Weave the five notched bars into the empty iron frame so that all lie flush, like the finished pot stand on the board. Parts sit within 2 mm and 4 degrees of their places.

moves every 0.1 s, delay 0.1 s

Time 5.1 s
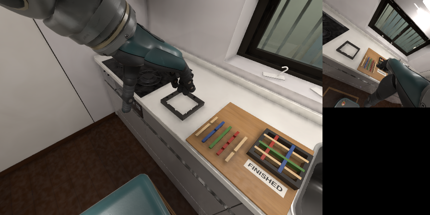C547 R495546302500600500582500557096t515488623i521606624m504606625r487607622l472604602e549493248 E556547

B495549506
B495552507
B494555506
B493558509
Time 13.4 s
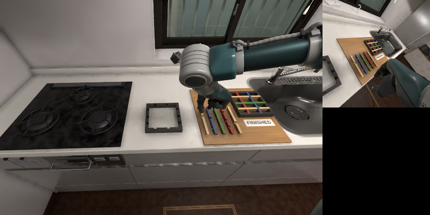C547 R540592334499600499589502546010t515529624i515564625m506544574r490540566l479539559e587514289 E498547

R550544535501516499500e519541507
R550544535502516499500e519549507
R551545535502516499500e514547507
R547543532501515499500e508542507
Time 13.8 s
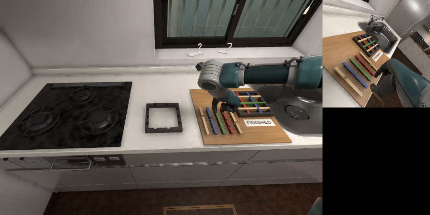C547 R563612349499600499597501524010t515529624i515564625m506544574r490540566l479539559e595531292 E498547

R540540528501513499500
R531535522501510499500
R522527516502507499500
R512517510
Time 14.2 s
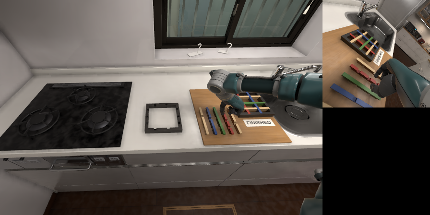C547 R579629360499600499600501506010t515529624i515564625m506544574r490540566l479539559e596545295 E498547

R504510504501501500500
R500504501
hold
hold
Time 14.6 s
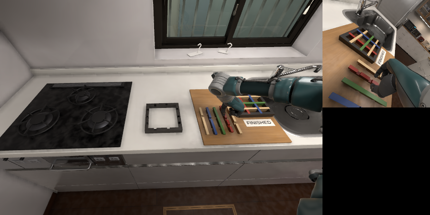C547 R582633362499600500600501504010t515529624i515564625m506544574r490540566l479539559e596549296 E498547

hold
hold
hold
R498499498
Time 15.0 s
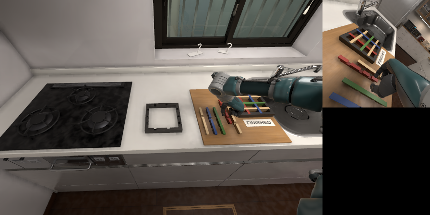C547 R582633362499600500600501504010t515529624i515564625m506544574r490540566l479539559e596549296 E498547

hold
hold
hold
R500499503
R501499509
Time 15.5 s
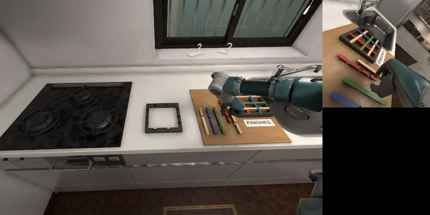C547 R581633362499600500600501504010t515529624i515564625m506544574r490540566l479539559e596548296 E498547

R503499519
R505500528500500499500
R506503535
R506505538501499499500
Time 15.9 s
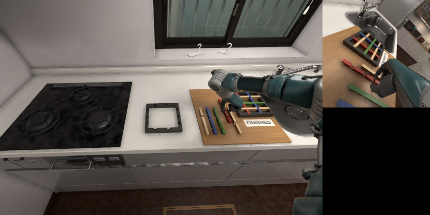C547 R583633370500600499600500504010t515529624i515564625m506544574r490540566l479539559e591550300 E498547

R506508532
R504510523
R502509512
R501506504
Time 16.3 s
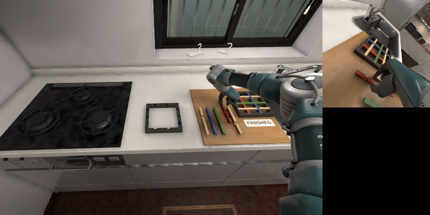C547 R586636383500600499600500505010t515529624i515564625m506544574r490540566l479539559e581557307 E498547

R500504500
R499505499
R499506499
R499506499
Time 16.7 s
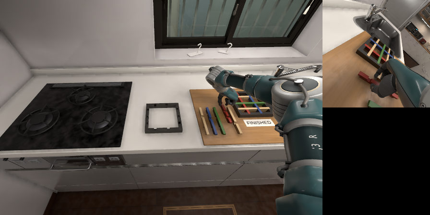C547 R586639385500600500600500505010t515529624i515564625m506544574r490540566l479539559e580559308 E498547

R499504499
R499503499
hold
R499500498
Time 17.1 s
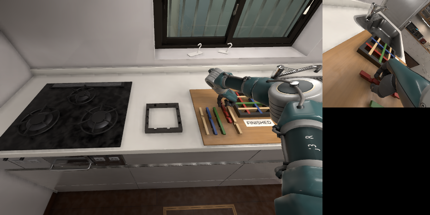C547 R586642385501600500600499505010t515529624i515564625m506544574r490540566l479539559e579560308 E498547

hold
hold
Rt500502500i500499500
Rt500505500i500497500
hold
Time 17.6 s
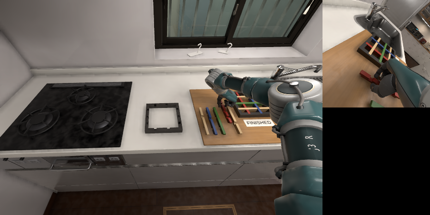C547 R586642385501600500600499505009t515530624i515564625m506544574r490540566l479539559e579561308 E498547

Rt500504500i500496500
Rt500504500
Ri500496500
Rt500499500i500496500
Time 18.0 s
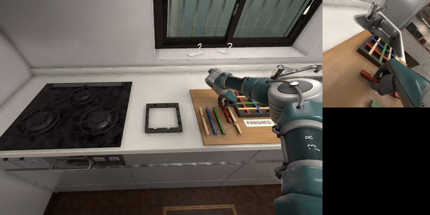C547 R586642385501600500600499505002t515535624i516560625m506544574r490540566l479539559e579561308 E498547

Rt500503499i500497499
Rt501507498i501494498m500500497r500500497l500500498
Rt501508498i501496498l501500497
Rt501508498i501494498m500500497r500500497
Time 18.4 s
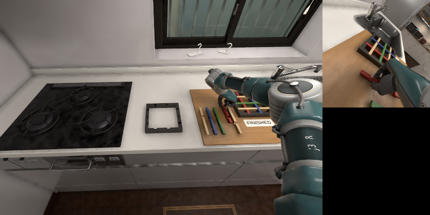C547 R586642385501600500600499505001t515535624i516558625m506544573r490540564l479539558e579561308 E498547

R498499499m500500497r500500497l501501498
R496499499m500500497r500500497l500500498
R495499498m500500497r500500497l500500498
R494499498500501500500
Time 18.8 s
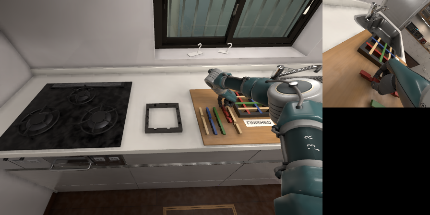C547 R586642385501600500600499505001t515536624i516559625m506544569r490540561l479540555e579561308 E498547

R494498498m500500497r500501498l500501498
R494499498
R495499498
R496499499500501500500m500500498r499501499l500501499
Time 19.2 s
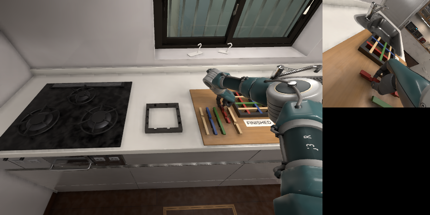C547 R584642385500600500600500504001t515536624i516559625m507544566r490541559l479541553e578561309 E498547

hold
hold
hold
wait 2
R499498498t500503499i500497499
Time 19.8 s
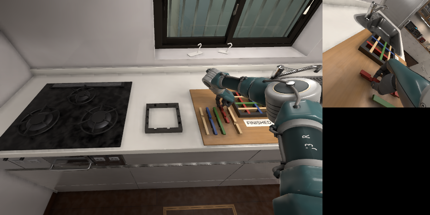C547 R583642385500600500600500503001t515536624i516559625m507544564r490542558l478541552e577561309 E498547

Rt499500500i500499500
R499497499t500499500i500501500
Rt500498500i500502500
R499498499i500502500
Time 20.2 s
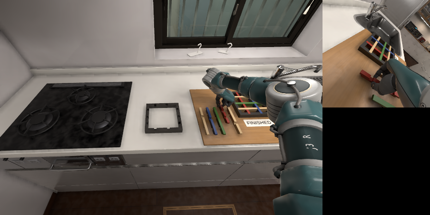C547 R583641385500600500600500503003t515534624i516560625m507544564r490542558l478541552e578561309 E498547

R499498498t501497500i500503500
R500499496t500496500i499503500m500500502r500500502l500500502
R500501495t500496500m500499505
R500501492500499500500i499502500m500499504r501497504l501497503e503497499
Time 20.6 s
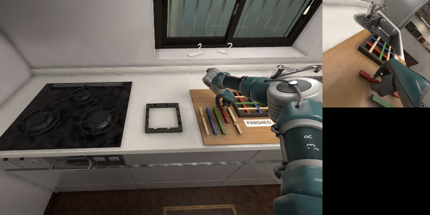C547 R583641384500600500600500503008t515531624i515563625m507544566r490542559l478541553e578560309 E498547

R499500488i500501500r501497504l500499503
R499499486m500500502l500500503
R500499486501500500500r500500502l500500503
R500499490m500500502r499502503l501499503
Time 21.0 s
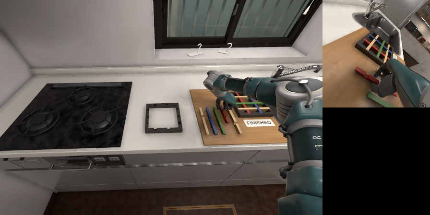C547 R583642380500600500600500504010t515529624i515565625m507543569r491539563l478540557e582558307 E498547

R500499494m500500502
Rm499500502r500501501
Rm499500502r500500501
Rm500500502
Rm500500502
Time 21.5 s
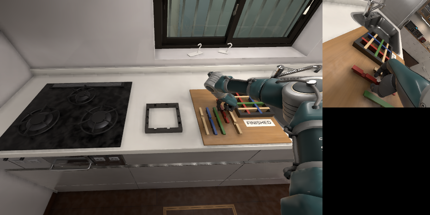C547 R584642378500600501600500504010t515529624i515565625m506543573r490540566l479539560e584557305 E498547

Rt500502500i500497500m500501502
Rt500505500i500495500
Ri500495500
Rt500504500i500495500
Rt500504500i500495500
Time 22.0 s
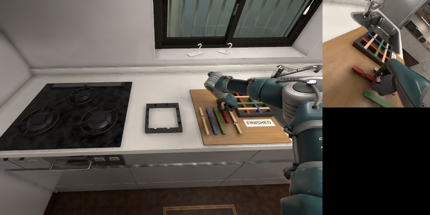C547 R584642378500600501600500504004t515533624i516560626m506544574r490540566l479539560e584557305 E498547

Rt500504500i501494500
Rt501502499i501496499r500500499
Rt501507498i501493497m500500497r500500497l500500498
R499499498t501507497
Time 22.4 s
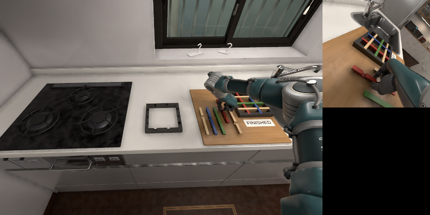C547 R584642378500600501600500504002t515534625i516557626m506544574r490540566l479539560e584557305 E498547

R499494498t500509498i501492498m500500497r500500497l501500497
R499488499m500500497r500500497
R498478499m500500497r500500497l501500497
R494471498t501508498m500500497r500500497
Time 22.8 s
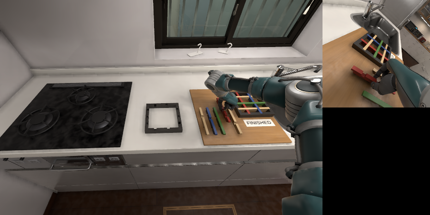C547 R583639378500600501600500504001t514535625i516557626m506544570r490540562l479539556e585556305 E498547

R485469497
R476473496m500500497r500501498l500501498e494486503
R464482496e486489508
R453491495e480496512
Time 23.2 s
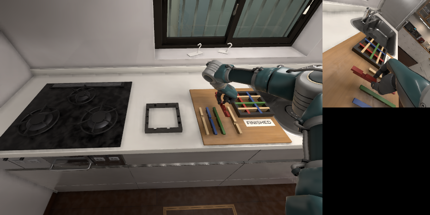C547 R576626377500600501600500504001t515535625i516557626m506544567r490540559l479540554e585550304 E498547

R444497493m500500498r499501499l500501499e475499514
R439499492e471502515
R438499492e466502516
R438499492t502508498r500502499
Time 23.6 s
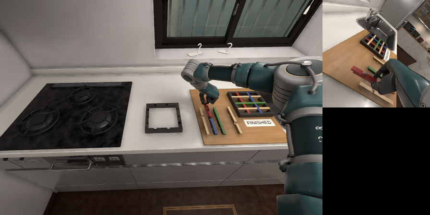C547 R552625375500600501600500504001t515535625i516557626m506544565r490541558l478541552e575548310 E498547

R438498493
R438499493
R437499493e454505511
R437500492e452504508
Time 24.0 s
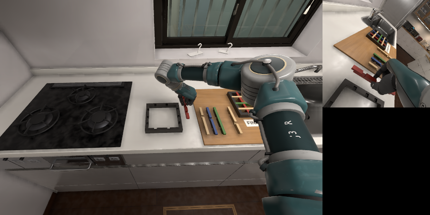C547 R526625372500600501600500504001t515535625i516557626m506544565r490543557l478541552e559550316 E498547

R439500492
R443502493
R451506494
R460512495
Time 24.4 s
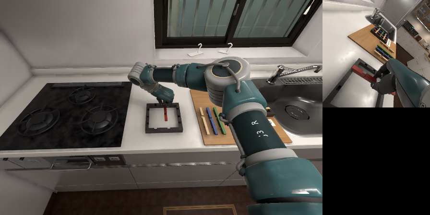C547 R501626369500600500600500504001t515535625i516557626m506544565r490543557l478541552e539553318 E498547

R473516496e474521497
R484517497e485524497
R493514498e492520498
R498509499e497512498
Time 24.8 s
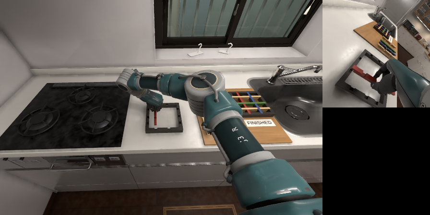C547 R491633368500600500600500504001t515535625i516557626m506544565r490543557l478541552e528561317 E498547

Re499506499
hold
hold
hold
hold
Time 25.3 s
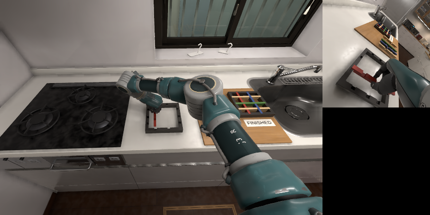C547 R490634368500600501600500504001t515535625i516557626m506544565r490543557l478541552e527564317 E498547

R500500498
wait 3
R501500500500500499500
R501500500500500498500e495506499
R501502500500500498500e494510499
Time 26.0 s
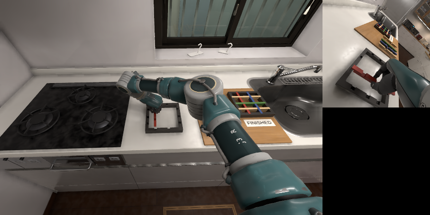C547 R491635368500600500600500504001t515535625i516557626m506544565r490543557l478541552e527564317 E498547

R500505499501500498500e496510498
R500507499e497510498
R500507499e496511499
R500507499e495511499
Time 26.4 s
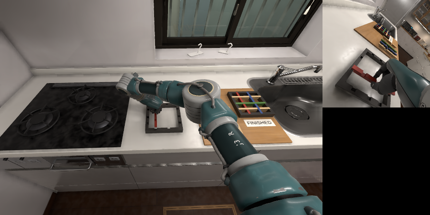C547 R491637368503600501600497504001t515535625i516557626m506544565r490543557l478541552e526568317 E498547

R499507499e496510498
R499508498
R500508498
R500507499
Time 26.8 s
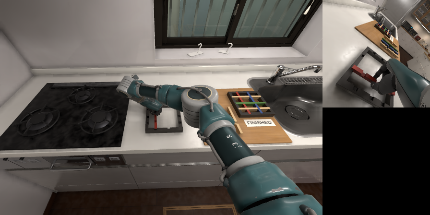C547 R491640368503600501600497504001t515535625i516557626m506544565r490543557l478541552e526572316 E498547

R500506499
hold
Rt500508498
hold
